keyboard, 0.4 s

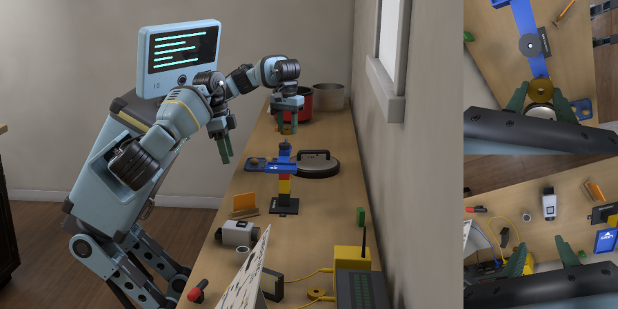R -26 493 1388, 21 98 -4, 17 0 99, 52. L 177 529 1750, 0 100 -1, -78 1 63, 44. Base. Camera 792, -1 33 94, 100 3 0

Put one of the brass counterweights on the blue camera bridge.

L> a1 f4 s3 i2 l1 x11
